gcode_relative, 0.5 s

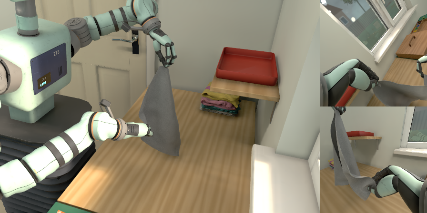R 469 -51 191, -9 72 -69, 98 18 5, 0, tips 14 38 102, 18 47 104, 3 46 104. L 499 75 386, 14 -11 -98, -93 33 -17, 0, tips 9 -38 102, 15 -46 105, 3 -46 104. Base. Camera 727 -720 723, -25 82 -52, 95 30 2

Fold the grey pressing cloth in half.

T1 G91 G1 X-20.0 Y-15.0 Z47.4 A-13.2 B-2.7 C-2.3 S0.0
T2 G91 G1 X-29.8 Y39.8 Z-16.8 A-3.0 B2.3 C5.2 S0.0
